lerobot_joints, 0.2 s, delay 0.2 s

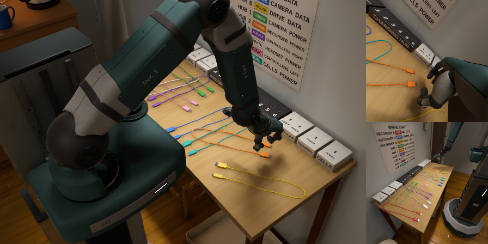R joints -83 50 115 -22 -1, 106 526 71, 1 0 -100, 10 99 0, 16, tips 17 25 106, 17 69 107, 6 43 75. Torso joints 699. Base. Camera 566 -122 897, -59 43 -68, 62 78 -5
{"j1.pos": -83.4, "j2.pos": 50.0, "j3.pos": 114.7, "j4.pos": -21.7, "j5.pos": -0.8, "grip.pos": 17, "thumb_x.pos": 16.7, "thumb_y.pos": 24.8, "thumb_z.pos": 106.2, "index_x.pos": 17.2, "index_y.pos": 68.9, "index_z.pos": 107.3, "middle_x.pos": 6.1, "middle_y.pos": 43.4, "middle_z.pos": 74.6, "t1.pos": 698.6, "forward.pos": 0.0, "left.pos": 0.0, "turn_left.pos": 0.0}

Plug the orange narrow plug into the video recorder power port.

{"j1.pos": -88.5, "j2.pos": 57.6, "j3.pos": 105.2, "j4.pos": -20.0, "j5.pos": -0.8, "grip.pos": 17, "thumb_x.pos": 16.8, "thumb_y.pos": 23.9, "thumb_z.pos": 106.6, "index_x.pos": 17.2, "index_y.pos": 69.5, "index_z.pos": 107.8, "middle_x.pos": 6.1, "middle_y.pos": 43.5, "middle_z.pos": 74.7, "t1.pos": 698.6, "forward.pos": 0.1, "left.pos": 0.0, "turn_left.pos": 0.0}
